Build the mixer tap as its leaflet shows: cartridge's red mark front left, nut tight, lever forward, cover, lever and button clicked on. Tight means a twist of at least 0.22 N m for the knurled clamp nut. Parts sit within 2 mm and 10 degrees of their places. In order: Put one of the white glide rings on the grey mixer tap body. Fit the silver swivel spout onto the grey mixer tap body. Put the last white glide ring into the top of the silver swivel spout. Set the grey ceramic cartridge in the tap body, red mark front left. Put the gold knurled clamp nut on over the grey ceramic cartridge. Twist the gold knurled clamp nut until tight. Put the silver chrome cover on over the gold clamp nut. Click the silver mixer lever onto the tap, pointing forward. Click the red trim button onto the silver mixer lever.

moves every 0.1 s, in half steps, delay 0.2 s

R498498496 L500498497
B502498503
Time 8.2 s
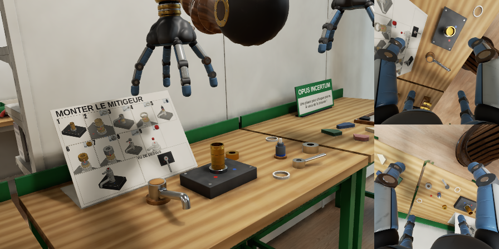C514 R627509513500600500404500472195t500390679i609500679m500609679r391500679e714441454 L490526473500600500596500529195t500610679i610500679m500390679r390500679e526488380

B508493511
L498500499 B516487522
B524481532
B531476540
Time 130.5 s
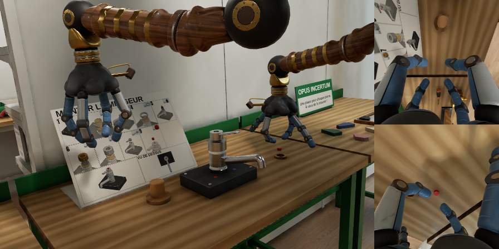C514 R581596553500600500583500555037t500470663i647500657m500527663r354500658e638493471 L441551448500600500599500489065t500543679i543500678m500458679r457500679e531490396

R500498497t500500501i504500497
Ri505500496m500505503
Ri503500497
hold
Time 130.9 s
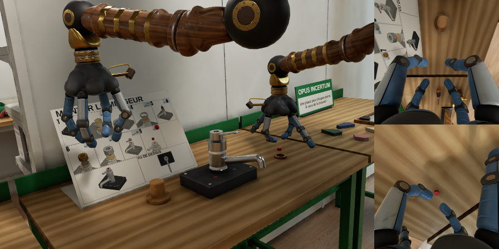C514 R581596553500600500583500555032t500474662i644500659m500526662r355500659e638493470 L441551448500600500599500489065t500543679i543500678m500458679r457500679e531490396

R503500500
R503508500
R504518498
R503526497
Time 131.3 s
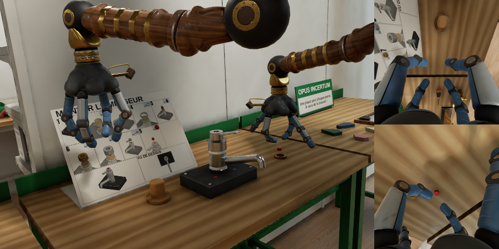C514 R581596553500600500583500555034t500473663i645500658m500527663r355500659e638493470 L441551448500600500599500489065t500543679i543500678m500458679r457500679e531490396

R501528498
R502524501
R503518500
R501510498
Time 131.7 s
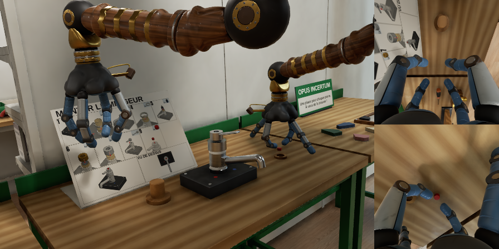C514 R581602553500600500583500555034t500473663i646500658m500527663r355500659e637493472 L441551448500600500599500489065t500543679i543500678m500458679r457500679e531490396

hold
R501500498
hold
Rt500501500m500499500
Rt500505500m500495500
hold
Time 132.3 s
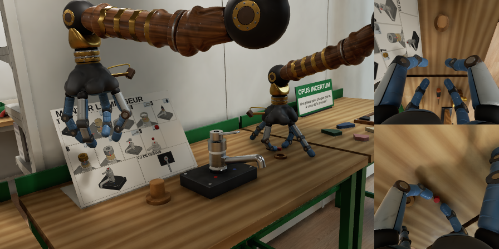C514 R581604553500600500583500555034t500473663i646500658m500527663r355500659e636493473 L441551447500600500599500489065t500543679i543500678m500458679r457500679e531490396

Rt500505500m500495500
Rt500505500m500495500
Rt500505500m500495500
Rt500505500m500495500
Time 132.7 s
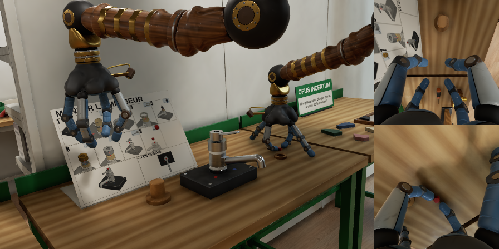C514 R581604553500600500583500555023t500479663i646500658m500522663r355500659e636493473 L441551448500600500599500489065t500543679i543500678m500458679r457500679e531490396

Rt500505500m500494499
Rt500505500m500494499
Rt500505500m500495500
Rt500501499m500498498r499500499
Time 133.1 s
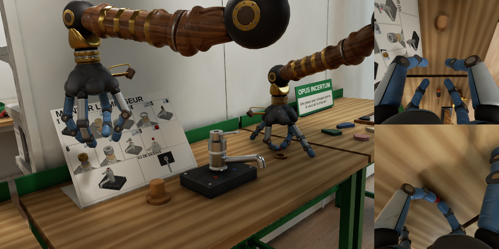C514 R581604553500600500583500555011t500486663i646500658m500516663r355500659e636493473 L441551448500600500599500489065t500543679i543500678m500458679r457500679e531490396

Rt500502497i494500505m500495495r502500502
Ri492500506r506500505
Rt500504497i492500506m500494496r507500506
R501498498i492500506r507500505
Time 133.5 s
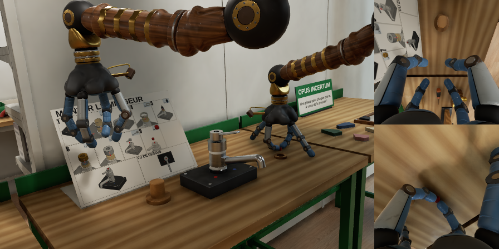C514 R581604553500600500583500555009t500486663i643500660m500515662r356500660e636493473 L441551447500600500599500489065t500543679i543500678m500458679r457500679e531490396

R498486496t500505498i492500506m500494497r506500504
R496470492i492500505r505500504
R482454477500498500500i492500505m500493496r508500505
R462444461500494500500t500504497i492500505r508500505
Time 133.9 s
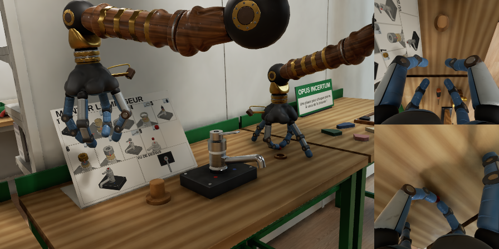C514 R581602552500600500583500555009t500486663i633500667m500515663r366500667e636493473 L441551448500600500599500489065t500543679i543500678m500458679r457500679e531490396

R447440448498492499500i492500505r506500504
R440442441498490499500i492500505r506500503
R438444440500490500500i491500504r505500503
R439446439500490500500
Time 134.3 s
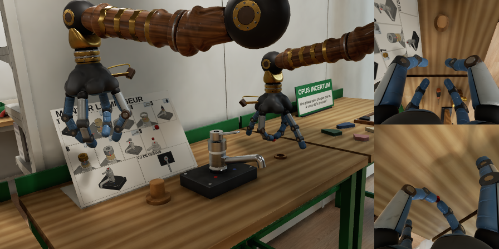C514 R572590543500600500581500559009t500487663i624500673m500515663r373500672e638493467 L441551447500600500599500489065t500543679i543500678m500458679r457500679e531490396

R439448436498490499500i495500502r504500502
R438450437498490499500
R436450436499490502500
R436450436499490502500
